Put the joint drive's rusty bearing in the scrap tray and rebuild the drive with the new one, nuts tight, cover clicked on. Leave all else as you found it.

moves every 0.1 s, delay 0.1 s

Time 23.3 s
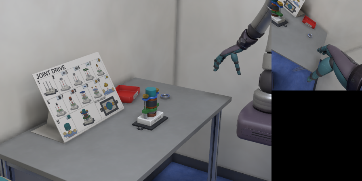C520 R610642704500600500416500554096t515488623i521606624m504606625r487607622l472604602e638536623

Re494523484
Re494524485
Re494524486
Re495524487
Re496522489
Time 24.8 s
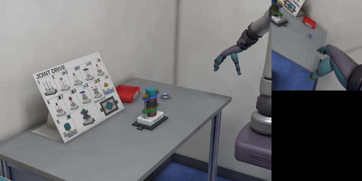C520 R610642704500600500416500554096t515488623i521606624m504606625r487607622l472604602e634557611

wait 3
Rr500497501
Ri501500500m501500500r500476499l501488505
Ri502500500m502500500r501442481l505457504
Ri502500500r502440455l507437481
Rr502462451l505450456
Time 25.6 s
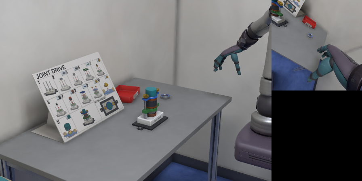C520 R610642704500600500416500554096t515488623i522605624m505606625r487578620l473588608e634557611

Rr501489467l503478458
Rr501499488l501498477
Rl500501492
R499500499t500508501i501492501m500492500r500501496l500501495
R495498497500499500500t500511501m500489500
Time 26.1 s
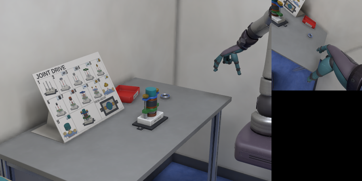C520 R610642704500600500416500554096t515488623i523606624m506606625r490540570l479539563e634557611

R488496493500498500500t500508501i500493501m500495500r500500497
R477493487500495500500t500504500i500496500m500496500
R466491481500493500500t500506501i500496500m500497500r500500499
R454489475500491500500t500501500i500499500m500499500
R446489470500490500500m501499500
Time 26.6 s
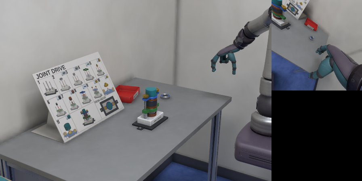C520 R604640701500600500414500550081t515499624i524595626m506596625r490540566l478539559e632557608

R441490468500489500500i500501500
R440492467500488500500m500499500
R440493467500488500500
R439495466500488500500
R439496466500488501500
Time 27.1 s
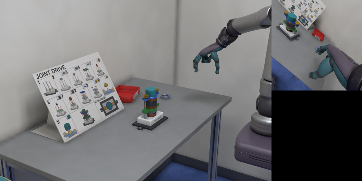C520 R580636689501600500407501536081t515499624i524595626m506595625r490540566l478539559e630557602

R439497466500488501500
R439498466500489501500
R439499467500489501500
R439500466500489501500
R441500467500488500500
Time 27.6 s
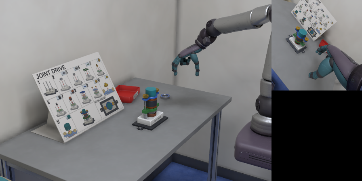C520 R554635675501600500402501520081t515499624i524595626m506595625r490540566l478539559e630557605

R443500469500489500500
R447500471500490501500e492505533
R453501474500491501500
R458501476500492501500
R464500479500493501500
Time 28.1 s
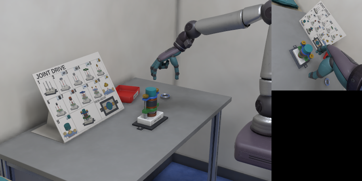C520 R531636663501600500400501505081t515499624i524595626m506595625r490540566l478539559e628558617

R469500482500494501500
R476500486500495501500
R482500489
R488500493500498500500
R492499495
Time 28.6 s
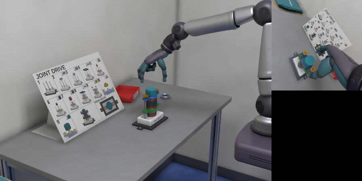C520 R518636656500600500400500497081t515499624i524595626m506595625r490540566l478539559e622560625

R496499498500499500500
hold
hold
hold
hold
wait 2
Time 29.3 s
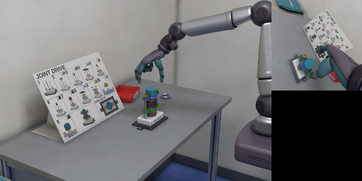C520 R515636655500600500400500495081t515499624i524595626m506595625r490540566l478539559e621561626

R502499500
R503499500
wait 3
R501503498t500502500i500498500m500498500
R502508497t500505500i500496500m500495500
R503516496500501500500t500505500i500496500
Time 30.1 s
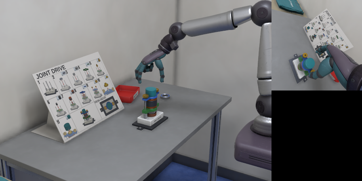C520 R516637655500600500400500495079t515500624i524594626m506594625r490540566l478539559e621561626

R503522497t500505500i500496500m500495500
R502524498t500504500i500496500m500495500
R502523499t500501500i500500499m500499500
R501517499t500512500i500495500m500495499r500500499l501500499
R502512499t500501500i500499500m500499500r501500500l501500500
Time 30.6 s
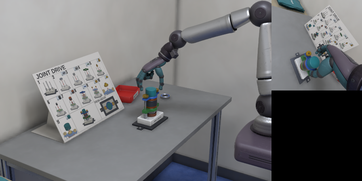C520 R516645654501600500400501496068t515506624i524589625m506588625r490540566l478539559e620561628

Rt500512499i500493500m500493499r500500499l500500499
Rt500496500i500499500m500501500r500500501l500500501
Rt500496500i500501500
Ri500502500
Ri500501500
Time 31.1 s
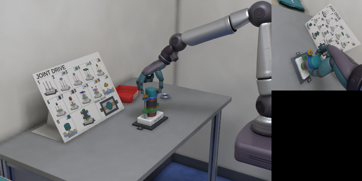C520 R516648654500600500400500496062t515509624i524586625m506586625r490540566l479539559e620562629

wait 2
R501500500t500512500i500488500m500488500
R501501500
Rt500511500i500488500m500488500
Rt500510500i500489500m500492500
R501500500t500505499i500497499m500497499r500500499
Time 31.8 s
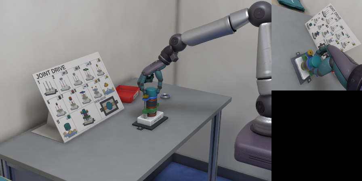C520 R516648654500600500400500496042t515518625i524575626m506575626r490540567l479539560e620562629

Rt502521495i499490498m500490497r500500497l500500498
Rt503536488i498483495m500483494
Rt504540485i497480495m500481493r500500497l501500497
R501498500t504541485i497477494m500478493r500500497
R501496500r500500497l501501498
R501493500r500500497l500500498
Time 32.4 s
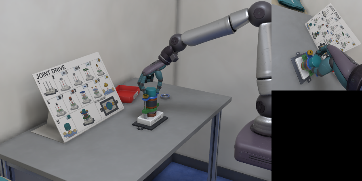C520 R516648654500600500400500496039t515520624i524574625m506575625r490540562l479540556e619562629

R501491500t504541484r500500497l500500498
R501486500
R502484500m499479492r500501497l500501498
R504480501
R510477502
